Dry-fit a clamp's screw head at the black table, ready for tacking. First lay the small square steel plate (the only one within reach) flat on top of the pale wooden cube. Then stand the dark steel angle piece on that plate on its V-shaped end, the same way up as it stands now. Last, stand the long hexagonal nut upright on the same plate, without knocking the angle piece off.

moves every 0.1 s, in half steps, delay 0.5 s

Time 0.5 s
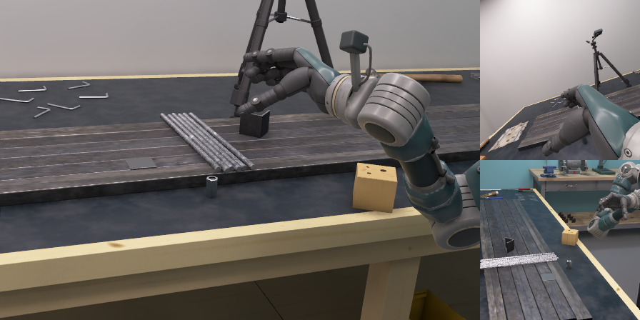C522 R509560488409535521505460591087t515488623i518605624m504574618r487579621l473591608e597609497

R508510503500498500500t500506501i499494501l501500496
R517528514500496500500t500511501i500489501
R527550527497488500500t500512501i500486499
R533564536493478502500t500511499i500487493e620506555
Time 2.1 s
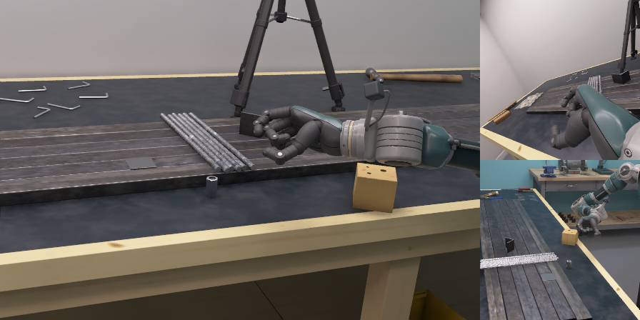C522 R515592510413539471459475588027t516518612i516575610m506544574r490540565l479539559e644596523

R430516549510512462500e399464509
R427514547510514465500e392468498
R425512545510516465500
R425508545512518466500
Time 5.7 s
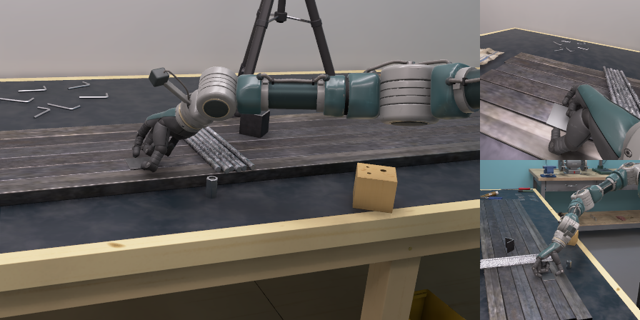C522 R462618546454587481463500593033t516514608i515580610m506544574r490540566l479539560e577568520

Rt500505499i500501500
Rt499500500i499499500
Rt499502499i500496499m500500499r500500499l500500499
Rt500504499i501493498m500500497r500500497l501500497
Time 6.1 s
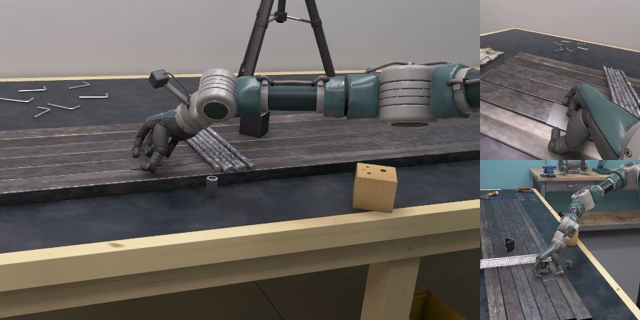C522 R462619546454587482463500593031t516515607i516578608m506544574r490540566l479539560e576569519

R502504497t500506499i501492498
Rm500500497r500500497
Rm500500497r500500497l501500497
R502500497m500500497
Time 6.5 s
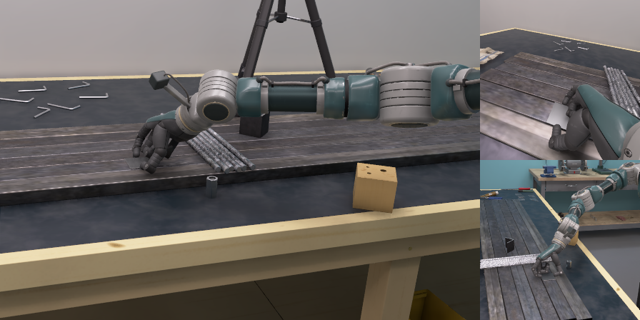C522 R462619546453587482463500593028t516519606i516579608m506544574r490540566l479539560e576569519

R508490496m500500497r500500497
R517474495m500500497r500500497l500500498
R531456494
R546444491500496500500m500500497r500501497l500501498
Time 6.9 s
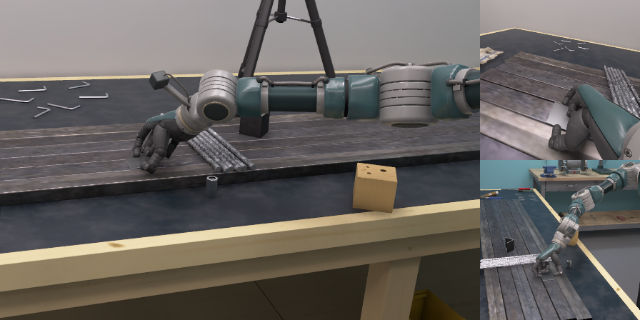C522 R462619546454587481463500593028t517519606i516578607m506544571r490540563l479539557e576569519

R567448490500490500500e572488555
R587456487500484500500m500500497l500501499e591488559
R602468487500480500500e606494556
R608476486500478500500m500501499r500501499l500501499e612494549
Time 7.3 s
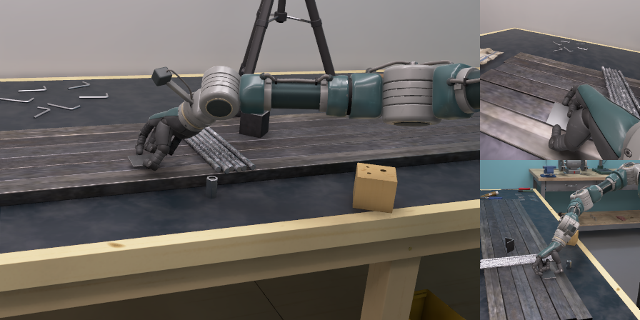C522 R464616546454587482463500593028t516518607i516578607m506544567r490540560l479539554e578569521

R611486486498476499500e613490541
R612488484498476499500
R612492484498478499500i501493499r499501499l500501499
R612492484500478500500
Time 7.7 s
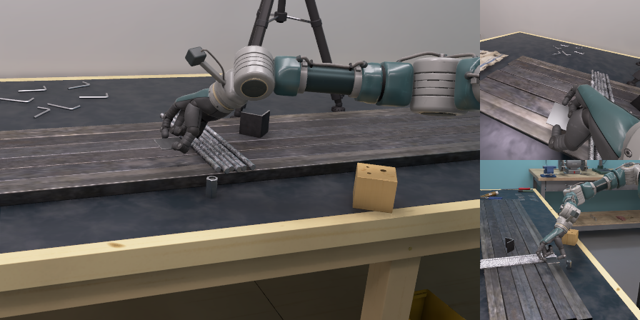C522 R479607544455587479456499590028t516518607i516577607m506544564r490540557l479540552e592567532

R612494484500478500500
R612492484500476500500
R612492484498476499500
R611492486498478499500
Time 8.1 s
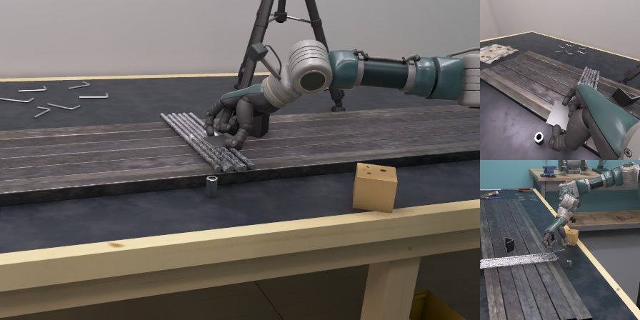C522 R504603541459587471442499581028t516518607i516577607m506545563r490541557l478541551e621564541

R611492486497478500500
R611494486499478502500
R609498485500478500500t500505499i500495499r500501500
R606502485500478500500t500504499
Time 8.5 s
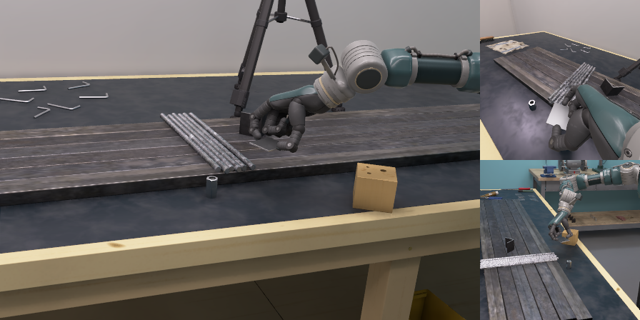C522 R524602539463587466431499573028t516518607i516577608m506545563r490542556l478542551e639561543

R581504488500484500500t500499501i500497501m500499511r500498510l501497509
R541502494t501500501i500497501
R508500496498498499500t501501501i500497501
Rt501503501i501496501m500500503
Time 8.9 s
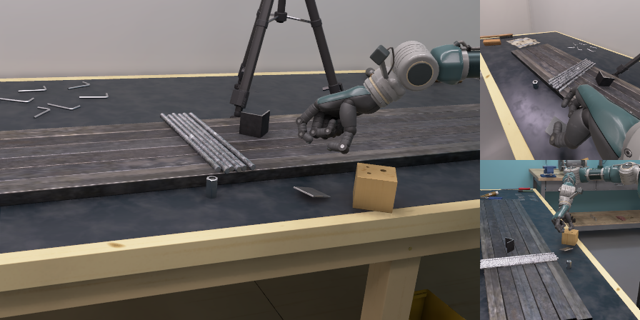C522 R547601536468587461421499562019t516524605i517571606m506545563r490542556l478542551e661552539

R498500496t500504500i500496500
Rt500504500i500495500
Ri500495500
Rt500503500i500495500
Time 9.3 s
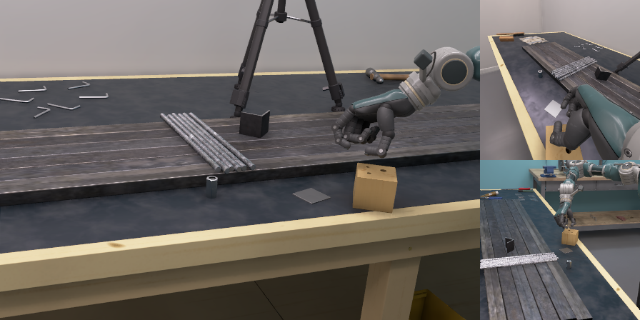C522 R560601534472587459416499555015t517525606i517567607m506544573r490540565l479539558e675544533

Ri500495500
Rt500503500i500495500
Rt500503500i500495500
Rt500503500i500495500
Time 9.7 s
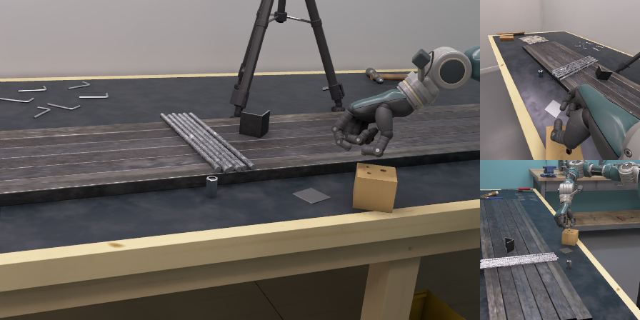C522 R560601534472586458416500554008t517530606i518563608m506543574r490540566l479539560e674544534

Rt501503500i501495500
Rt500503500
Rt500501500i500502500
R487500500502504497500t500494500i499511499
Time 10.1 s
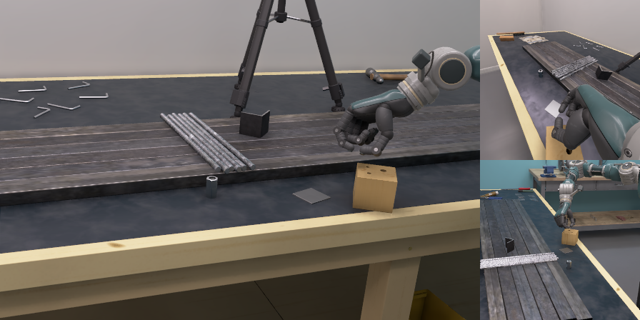C522 R560601534473586458416500555002t517533606i518557608m506543574r490540566l479539560e674544534

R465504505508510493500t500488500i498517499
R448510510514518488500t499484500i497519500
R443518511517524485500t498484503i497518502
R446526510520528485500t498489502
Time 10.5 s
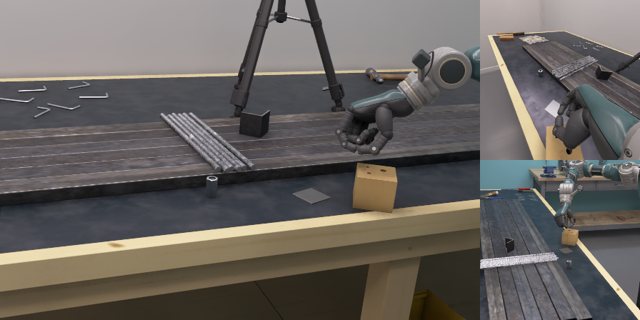C522 R560601534473586458416500555000t518536607i519552608m506543574r490540566l479539560e674544534

R453536508520528485500t499493501
R465538505516522487500
R478536503513516490500t500498500
R487528500509510495500
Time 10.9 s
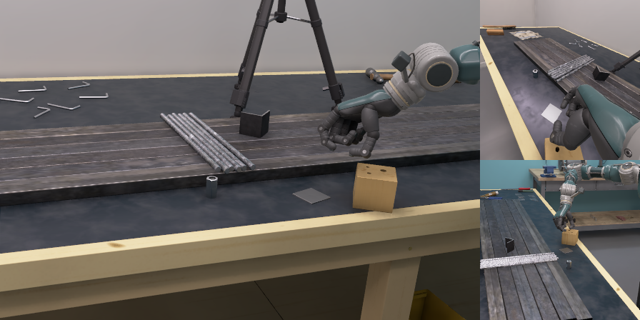C522 R551604537475591467423501563023t517521607i516573608m506544574r490540566l479539560e665550538

R494518498
R498508499
hold
hold
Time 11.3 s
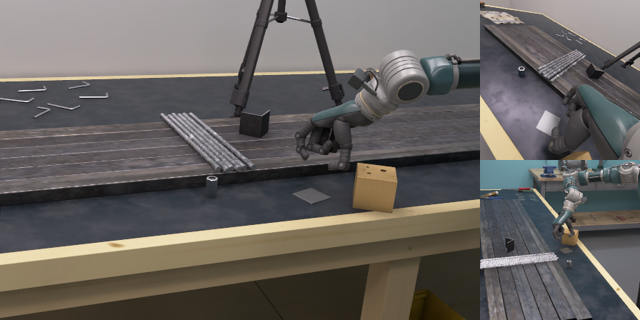C522 R544611539479596480433501574032t516515608i515580610m506544574r490540566l479539560e655557540

hold
R500512490
R502526484498500499500
R502536481
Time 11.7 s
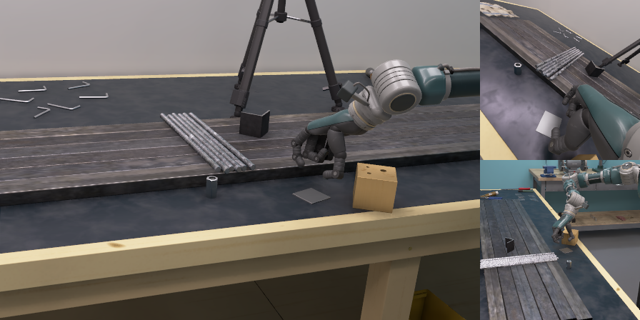C522 R543614539480597484435499576033t516514609i515580610m506544574r490540566l479539560e651560541

R500532487
R500528490
R502524494501500498500
R501518496
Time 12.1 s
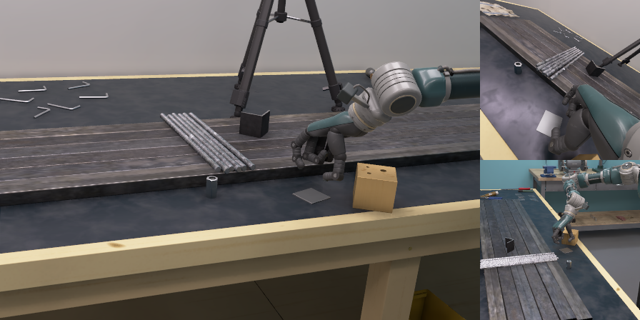C522 R543616539480597483435500576033t516514609i515580610m506544574r490540566l479539560e651560541

R500514497
R500508497
hold
hold
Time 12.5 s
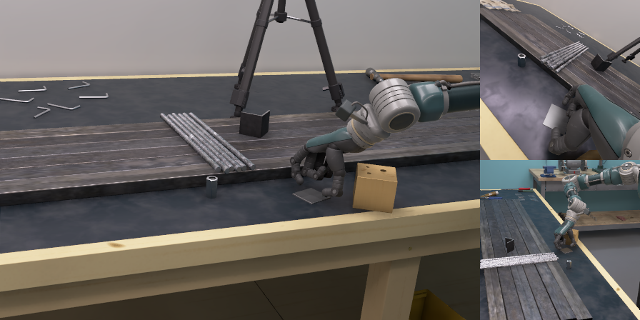C522 R543622537480597483435501576033t516514609i515580610m506544574r490540566l479539560e650563540

R501504498
R501506498
Rt499500501
hold
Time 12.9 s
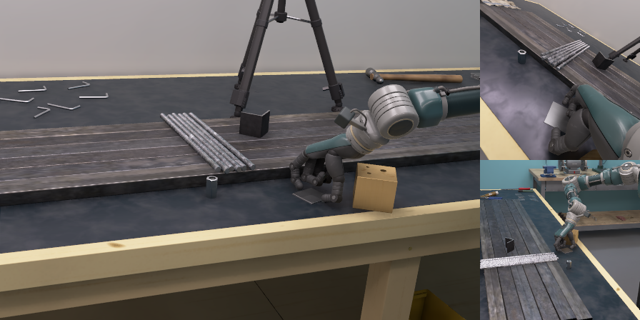C522 R543625536481597483435500576033t516514608i515580609m506544574r490540566l479539560e650564540

Ri500501501
hold
Rt500503499i500497499
R500508497t500505498i500495498
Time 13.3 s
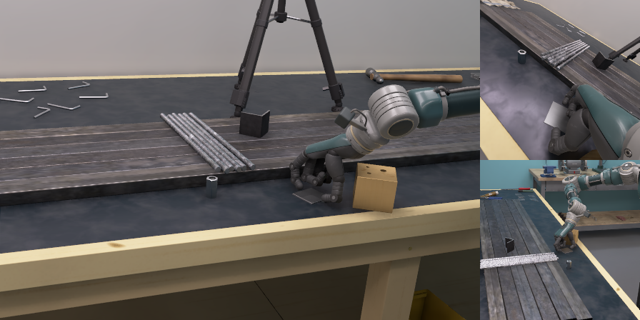C522 R543625537481597483435500576033t516514608i516579609m506544574r490540566l479539560e650565540

R500508497502500501500
Ri501497499
R502504497t500501500
R502504497500500500500t500504500i501496499m500500499r500500499l500500499
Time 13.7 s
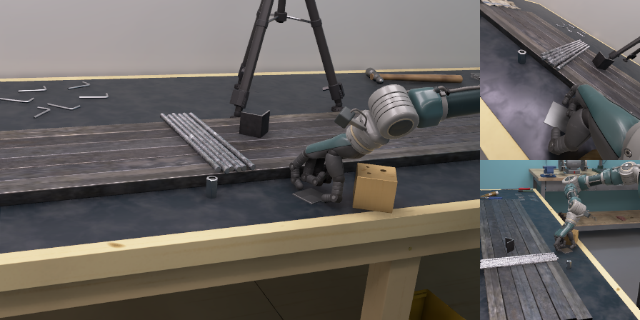C522 R543625537481597483435501576033t516514609i516579609m506544574r490540566l479539560e650565540

Rm500500497r500500497l500500497
Rt499504499i500495499
Ri500494499m500500497r500500497
Rt499505499m500500497r500500497l501501498
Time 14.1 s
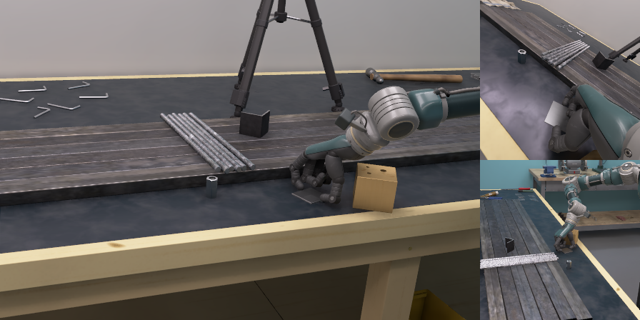C522 R543625537480597483435500576028t516517607i516576608m506544574r490540566l479539560e650565540

Rt500506499i501493498m500500497l501501498
R501502498i501492498m500500497r500500497l501501498
R502488497
R504472498500498500500m500500497r500501497l500500498
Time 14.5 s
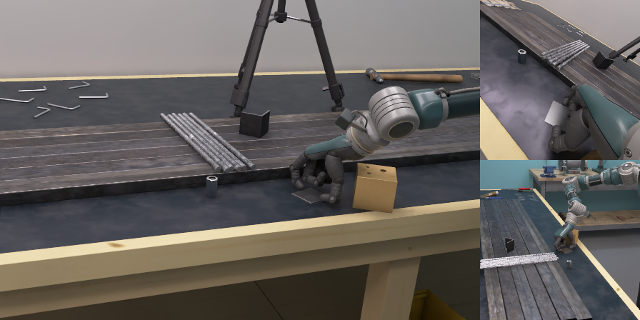C522 R543625537480597483435500576028t517517607i516577608m506544571r490540563l478539557e650565540

R505446497500494500500
R509430495500490500500t500507498m500500497r500501498l500500498e518460507
R519420482500482500500
R536422475500478500500
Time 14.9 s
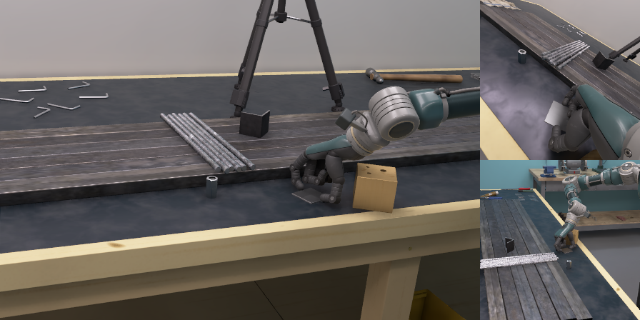C522 R543625537480597483435500576028t517517607i516577608m506544568r490540560l479540555e650565540

R563438476500476500500m500501498r500501499l500501499
R586458485500474500500
R592478497500476500500
R582490506499480502500r500501499l500501499
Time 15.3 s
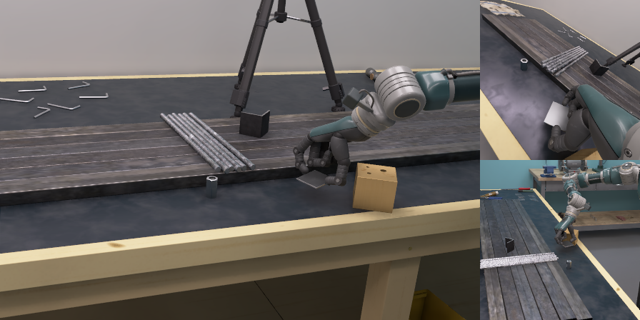C522 R545614536481597482431500573028t517517607i516576608m506544565r490541558l478540553e652560540

R559506506499486502500
R539520503500492500500
R521522499
R510514497
